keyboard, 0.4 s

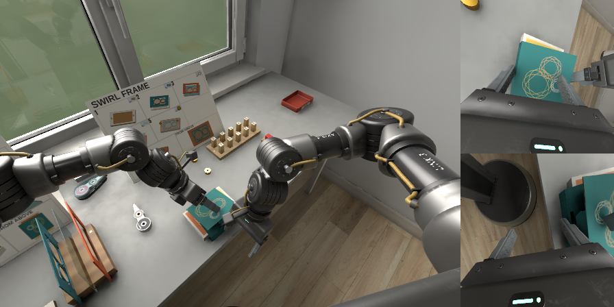R 27 620 237, -28 94 -20, -68 -5 73, 90. L -73 590 341, 52 85 4, 64 -36 -68, 85. Base. Camera 640, 0 74 68, 100 0 0

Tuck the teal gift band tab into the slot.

L> f2 i3 j3 x1
